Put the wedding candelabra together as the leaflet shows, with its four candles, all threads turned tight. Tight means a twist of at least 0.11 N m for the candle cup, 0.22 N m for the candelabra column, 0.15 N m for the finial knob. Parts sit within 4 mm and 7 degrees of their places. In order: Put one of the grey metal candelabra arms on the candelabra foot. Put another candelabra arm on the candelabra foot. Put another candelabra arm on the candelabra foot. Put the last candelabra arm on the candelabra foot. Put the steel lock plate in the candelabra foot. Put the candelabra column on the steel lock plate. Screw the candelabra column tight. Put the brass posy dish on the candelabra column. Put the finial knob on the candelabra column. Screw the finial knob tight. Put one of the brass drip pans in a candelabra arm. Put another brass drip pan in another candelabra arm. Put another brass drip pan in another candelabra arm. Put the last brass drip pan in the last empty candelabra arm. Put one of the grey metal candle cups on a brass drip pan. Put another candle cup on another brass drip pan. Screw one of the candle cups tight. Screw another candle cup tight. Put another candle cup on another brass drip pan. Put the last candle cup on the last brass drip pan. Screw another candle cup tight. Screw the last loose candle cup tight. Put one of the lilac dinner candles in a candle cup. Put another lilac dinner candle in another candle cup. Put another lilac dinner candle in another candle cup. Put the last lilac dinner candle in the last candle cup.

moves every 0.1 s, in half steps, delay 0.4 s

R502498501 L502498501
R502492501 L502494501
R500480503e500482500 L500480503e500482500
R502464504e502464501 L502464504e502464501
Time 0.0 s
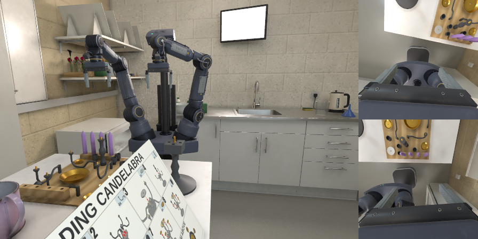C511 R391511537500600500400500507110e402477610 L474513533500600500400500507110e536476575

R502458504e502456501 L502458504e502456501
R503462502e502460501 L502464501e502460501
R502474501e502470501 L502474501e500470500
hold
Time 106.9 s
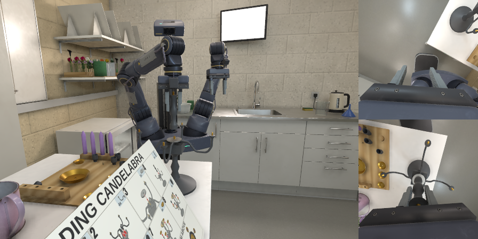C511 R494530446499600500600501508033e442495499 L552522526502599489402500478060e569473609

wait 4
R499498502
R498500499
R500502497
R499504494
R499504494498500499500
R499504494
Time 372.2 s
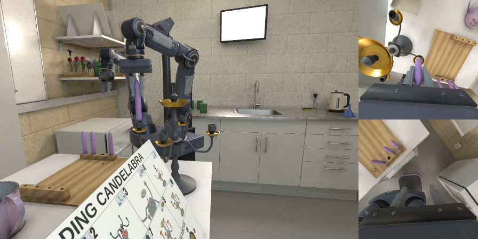C511 R389522570491599491430500571060e409476651 L461515445500600500400500499020e510475504

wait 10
L501498506
L500498510
L499498512
L500500514
L500500514
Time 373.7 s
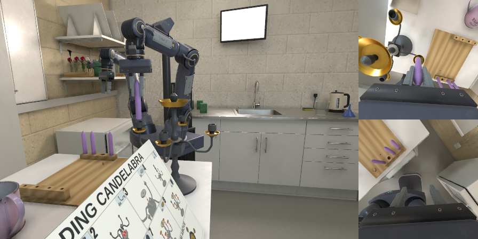C511 R389522570491599491430500571060e409476651 L461515446500600500400500499020e510475504

L501498513
L501498513
L499502512
L500506510
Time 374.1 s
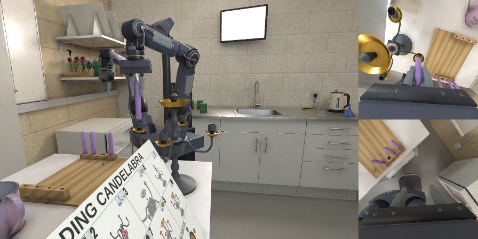C511 R389522570491599491430500571060e409476651 L461515448501600500400501499020e511474505

L500508507
L502508504
L502508501
L502510501
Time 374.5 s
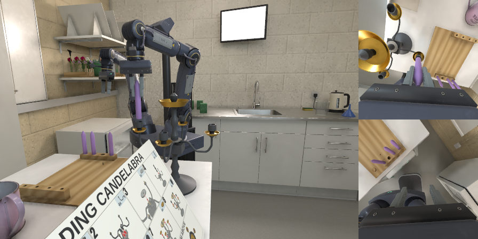C511 R389522570491599491430500571060e409476651 L460516450500600500400500500020e512473507

L502510504
L502508504
L500508503
L502510501
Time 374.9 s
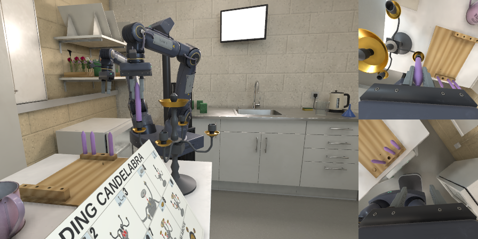C511 R389522570491599491430500571060e409476651 L460518450500600500400500500020e512473507

L502510501
L500510503
L500510503
L503510502
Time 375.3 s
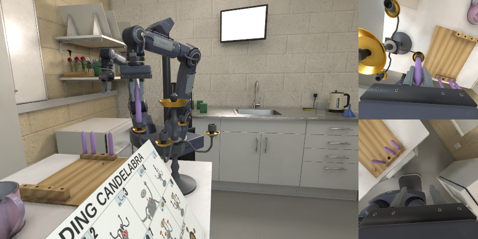C511 R389522570491599491430500571060e409476651 L460521450500600500400500499020e512473508

L503508502
L502506501
hold
hold
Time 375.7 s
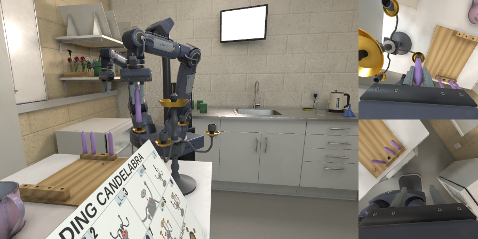C511 R389522570491599491430500571060e409476651 L460523450500600500400500500020e513473508

hold
L500502503499500502520
hold
hold
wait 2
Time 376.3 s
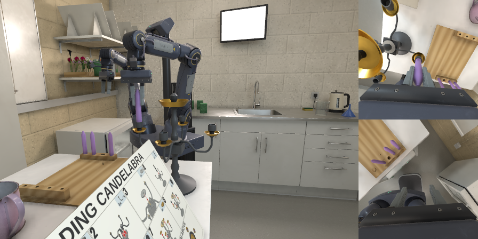C511 R389522570491599491430500571060e409476651 L460524450500600500400500499020e513473508

hold
L503494507
L501486516
L499480529
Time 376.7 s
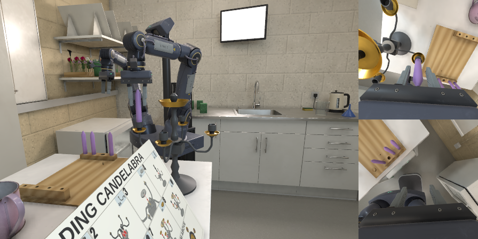C511 R389522570491599491430500571060e409476651 L460525450500600500400500499040e513473508

L500476539
L488484548500504500500
L472506554500512500500
L454528558500522500500
L441542566502530501500
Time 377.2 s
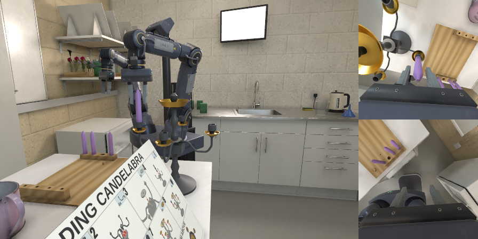C511 R389522570491599491430500571060e409476651 L460523453500600500400500499040e514472510

L438550569502534501500
L436552567500534500500
L437552566500534500500
L433552568500536500500
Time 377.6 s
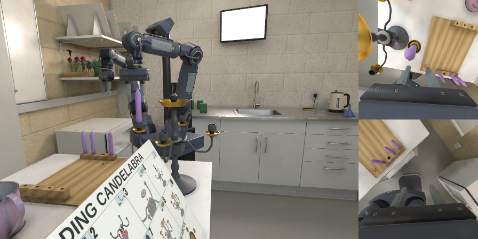C511 R389522570491599491430500571060e409476651 L454524464500600499400500508040e515471513

L436552567500534500500e464512468
L436554567502534501500
L436554567500534503500
L436550567500534503500
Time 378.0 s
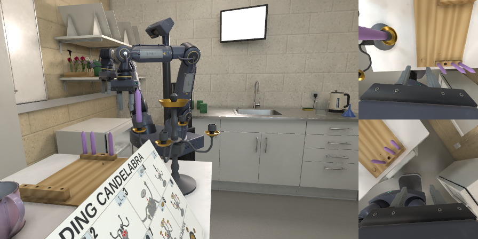C511 R389522570491599491430500571060e409476651 L440535479500600500406500533040e511472511

L440548565500532500500
L443546560500530500500
L456536545500524503500
L470524533500518503500
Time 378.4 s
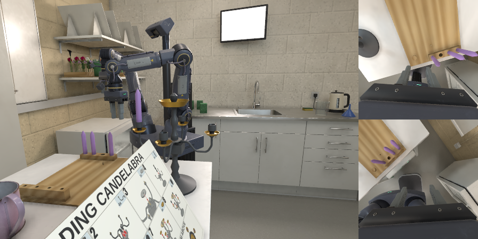C511 R389522570491599491430500571060e409476651 L426547493500600500417500556040e502474504

L487512518
L495504507500502500500
hold
hold
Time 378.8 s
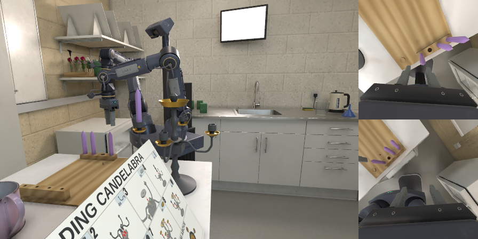C511 R388522570491599491430500571060e409476651 L413557505500600500432500573040e489478499

hold
hold
hold
L503498500
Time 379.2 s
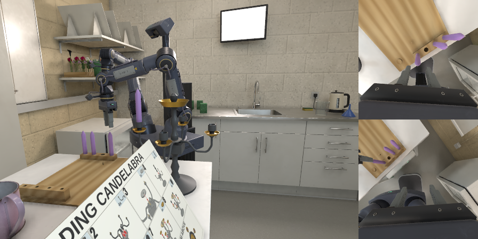C511 R388522570491599491430500571060e409476651 L411559507500600500435500576040e486479499

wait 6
L504508501
L504518501
L504532501500502500500
L502544501
L502556501e484516481
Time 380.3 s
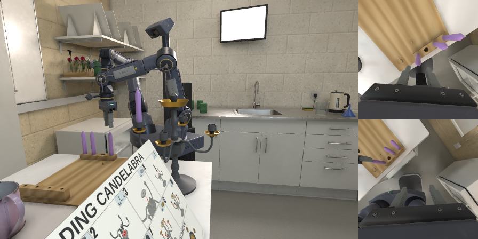C511 R388522570491599491430500571060e409476651 L411559507500600500435500576040e486479499

L502558501
L503556502
L503550502
L502536501499500502500
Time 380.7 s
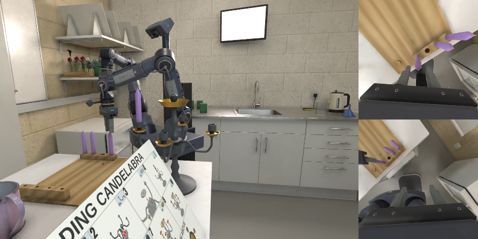C511 R388522570491599491430500571060e409476651 L411567507500600500435500576040e484480497

L502522501
L503510500
hold
hold
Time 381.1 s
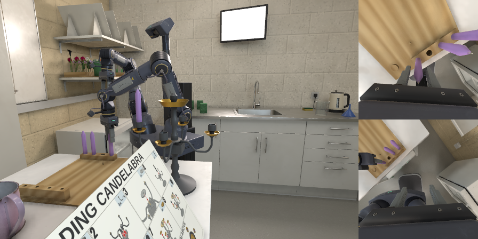C511 R388522570491599491430500571060e409476651 L411579507500600500435500576040e480484494

L502498501500500500460
hold
hold
hold
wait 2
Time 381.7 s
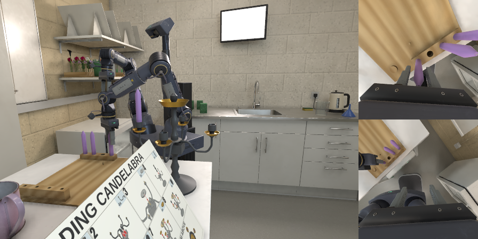C511 R388522570491599491430500571060e409476651 L412581507500600500435500576040e479484493

hold
hold
R501504491 L502488501
R498514479501502498479 L502474501
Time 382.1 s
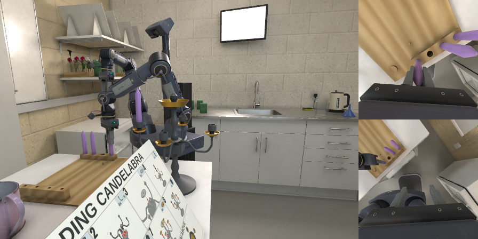C511 R388522570491599491430500571060e409476651 L411581507500600500435500576020e479484494

R491526460501506498500 L504458501
R487536442502508497500 L507448500
R484546425502510497500 L520440499499500502500
R481552416502510497500 L534434500498498503500
R481552416502510497500 L550426498498498503500
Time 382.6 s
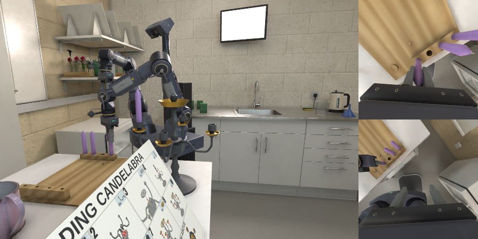C511 R388524567491599492431500572060e409475649 L412578507500600500435500576020e480484494

R481552419502510497500 L558420497497496505500
R481554416502510497500 L563416497495496504500
R481554416502512497500 L564418499495498504500
R479552415501512496500 L564418499495498504500
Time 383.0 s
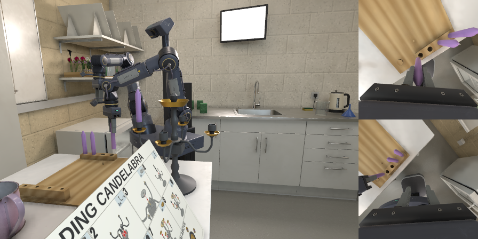C511 R384535550494600495436500577039e409469631 L417564507498600499435500576020e489478498

R481550416501510496500 L564418499495496504500
R482548421501508496500 L564416499497496505500
R484542433500508497500 L563416497497496505500
R489530453501506498500 L563416497495496504500
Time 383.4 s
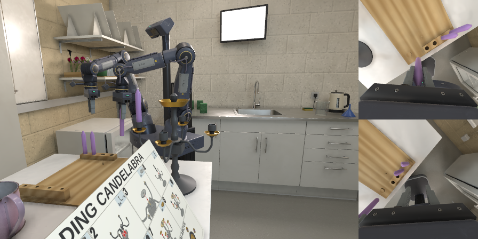C511 R379547532497600499443499582039e407468607 L430546506494600495433500574020e508472510

R495516472500504500500 L563418497495498504500
R496506488 L564418499495498504500e543506564
R500500497 L562420499495496504500e533508557
L557424498496496502500
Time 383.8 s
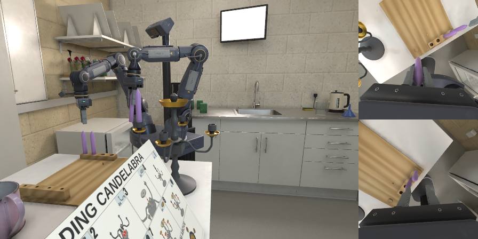C511 R375557516500600500448500585039e403473587 L443529505490599492431499572020e524470526

L550434498496498502500
L537452499
L524470500499498502500
L512486501
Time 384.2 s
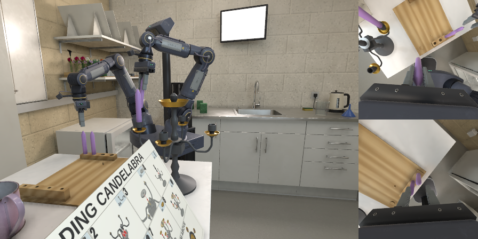C511 R375558513500600500449500586039e403475582 L457511505487598488429500571020e534471540

hold
hold
L500498503
hold
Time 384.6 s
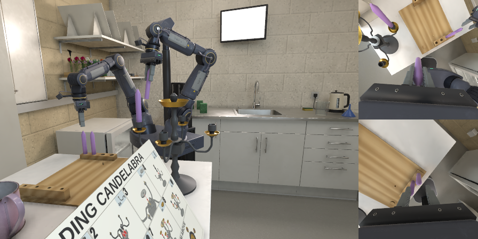C511 R375558513500600500449500586039e403475582 L464502504485598486429499570020e538473545

R502498504
R501496506
hold
hold
hold
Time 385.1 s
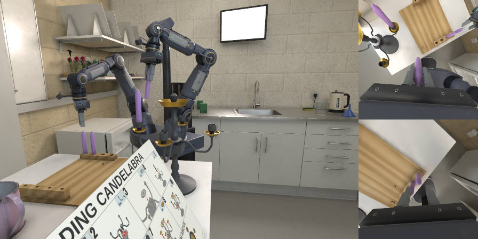C511 R375558513500600500449500586039e403475582 L464502504486598486429499570020e538473545

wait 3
R500508503
R500518503
R500534503
R500546503498502499500
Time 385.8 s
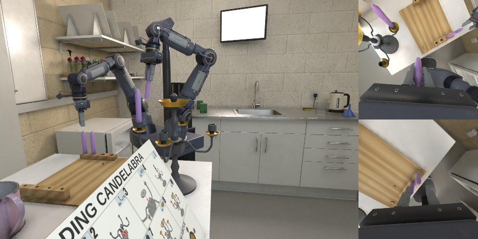C511 R375558514500600500449500586039e403475583 L464502504486598486429499570020e538473545

R500556503
R500558503500500500500
R502558501
R503552502
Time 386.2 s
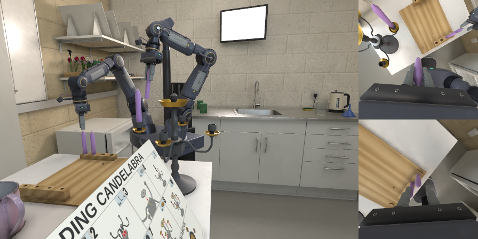C511 R374564514500600500449500586039e402476582 L464502504486598486429499570020e538473545

R500538503
R500524503
hold
hold
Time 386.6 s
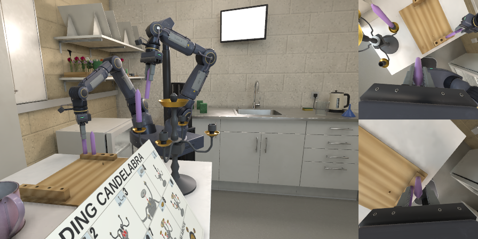C511 R374576514500600500450500586039e400479577 L464502504486598486429499570020e538473545

hold
R500500503500500500461
hold
hold
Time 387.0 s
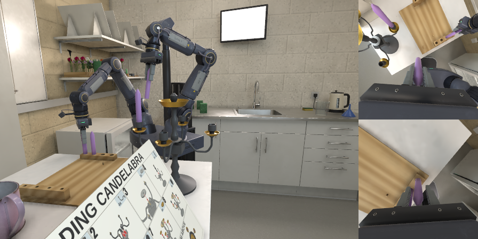C511 R374581514500600500450500586039e399480575 L464502504486598486429499570020e538473545

hold
hold
R502498501
hold
hold
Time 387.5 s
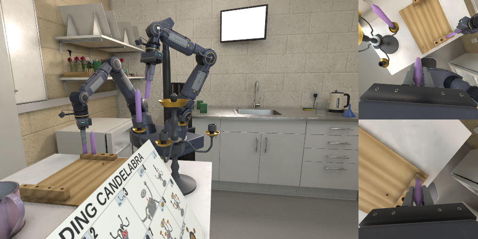C511 R374581514500600500450500586021e399480575 L464502504486598486429499570020e538473545

hold
R500486503 L510502492500496500500
R500472503 L523506482501492498500
R500458503 L544514465503484495500
R501450508 L563520451507476493500
R506444523499498502500 L576524441510470492500
R510442541499494502500 L582526435510468492500
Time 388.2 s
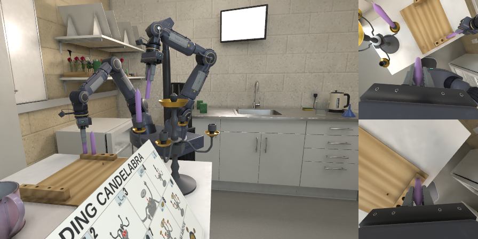C511 R374579514500600500450500586020e400480575 L465503503486598486427499569020e538473546

R515438559499492502500 L583526433509468494500
R516434572498490503500 L580526434509468494500
R518432579498490503500 L575526438509468494500
R518434579499490504500 L567522446509472494500
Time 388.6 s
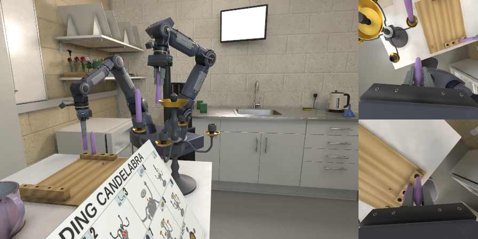C511 R375569517499600499449500586020e401476581 L479507491493599491416499554020e537473549

R519432581499490504500 L550516459506480495500
R519432581498490503500 L532510476502488497500
R519432581498490503500 L514502490
R517432580498488503500
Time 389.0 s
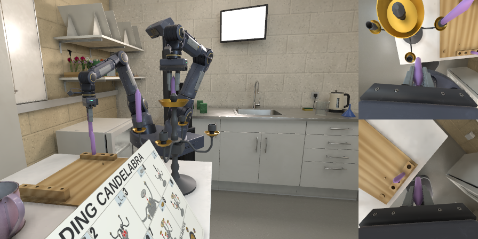C511 R379555532497600497442501582020e405469600 L496513477498600498405499533020e534471547

R517430580498488503500
R519434577498490503500
R517440570499490504500
R514446564500492503500
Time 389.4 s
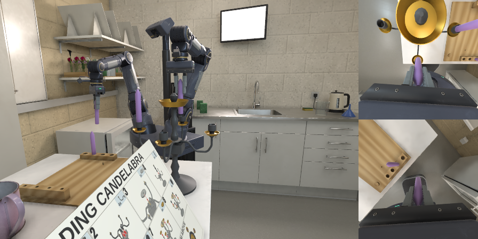C511 R383540549494600494436501577020e408468623 L502515472500600500403500525020e531470544

R511460544500494500500
R506476526500496500500
R504488512 L500500500
hold
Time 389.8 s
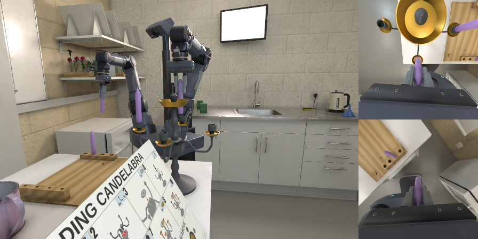C511 R386526565492599492430500572020e409472644 L502515473500600500403500525020e531470544

hold
hold
hold
hold
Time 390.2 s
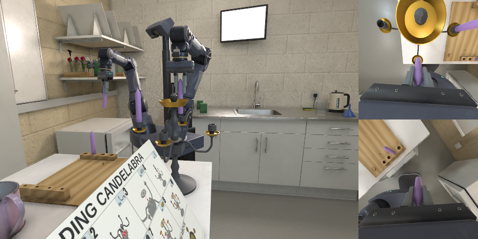C511 R387522570492599492429500570020e410475650 L502515473500600500403500525020e531470544

hold
R500500500 L499500502
hold
hold
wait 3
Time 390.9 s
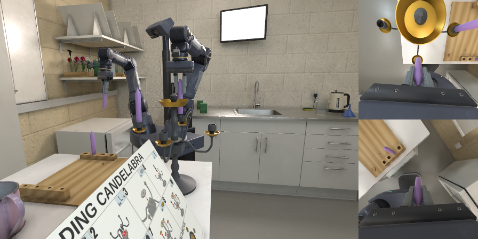C511 R387522570492599492429500570020e410475650 L501515473500600500403500525020e531470544

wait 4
L500498503
L502498504
L504498508
L505500511
L504500512
L505500511
L505500511
L506500512
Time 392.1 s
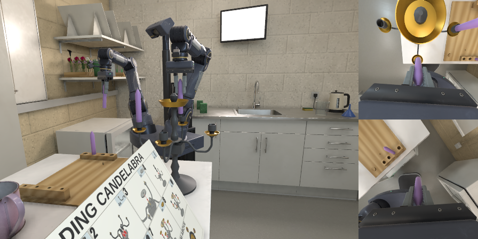C511 R387522570492599492429500570020e410475650 L502515473500600500403500525020e531470545

L505502511
L503504509
L501508506
L500510503
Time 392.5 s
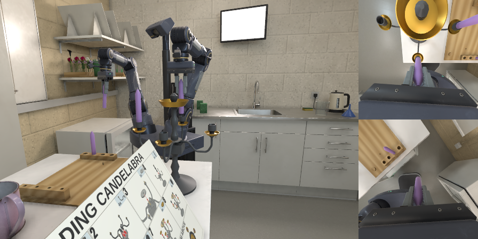C511 R387522570492599492429500570020e410475650 L502516475500600500403500525020e532470547

L502510501
L502510501
L500510500
L500510500
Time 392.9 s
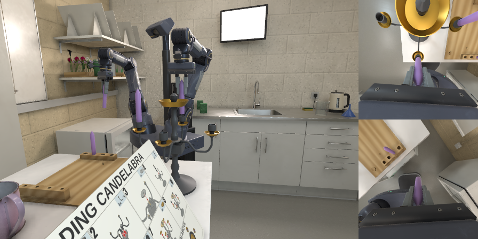C511 R387522570492599492429500570020e410475650 L503517477500600499403500525020e533471549

L502510501
L502510501
L500510500
L500510500
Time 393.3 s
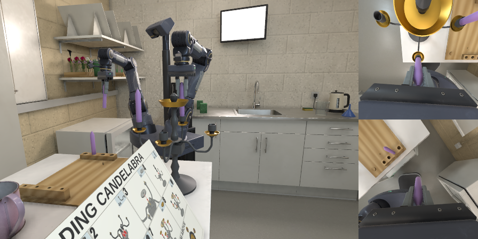C511 R387522570492599492429500570020e410475650 L503519477500600500403500525020e533471549

L500510500
L500510500
L502510501
L502508501
